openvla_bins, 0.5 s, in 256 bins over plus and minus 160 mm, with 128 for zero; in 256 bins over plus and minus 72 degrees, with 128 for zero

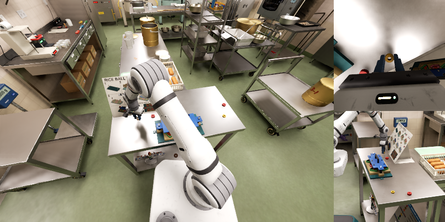R -220 53 859, 0 62 78, -95 -24 19, 25. Camera 735, 0 -62 -78

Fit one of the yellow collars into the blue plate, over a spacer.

192 129 70 128 128 128 50
